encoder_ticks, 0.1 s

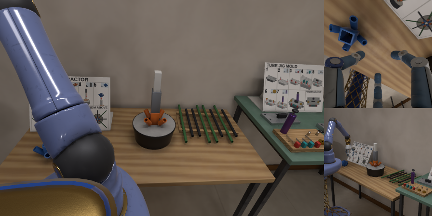R joints -38 41 -21 102 14 39 96, 510 163 169, 5 -6 -100, 8 -99 7, 65, tips 0 -41 146, 35 20 146, -35 20 147. Torso joints 568. Base. Camera -218 -76 704, 82 -21 -53, -19 -98 8
1617,2513,1811,3204,2213,2494,3138,65,0,-41,146,35,20,146,-35,20,147,568,0,0,2048

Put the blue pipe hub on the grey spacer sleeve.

1644,2539,1894,3179,2283,2478,3105,65,0,-41,146,34,20,146,-35,20,147,568,0,0,2048
